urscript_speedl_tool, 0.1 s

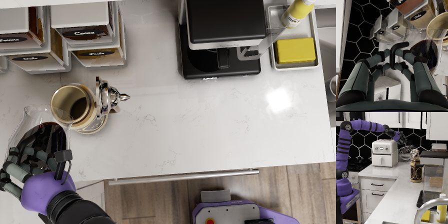R -280 693 -3, -71 51 49, 64 76 14, 7, tips 19 -10 146, 18 13 147, -18 11 146, -18 -12 146. Camera 1062, 1 99 13, 100 -1 0

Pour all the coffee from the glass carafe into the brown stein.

speedl(in_tool([0.039, -0.012, -0.003, 0.03, -0.14, 0.23]), a=5)
rq_move(255)
set_thumb([0.000, 0.000, 0.000])
set_index([0.000, 0.000, 0.000])
set_middle([0.000, 0.000, 0.000])
set_ring([0.000, 0.000, 0.000])
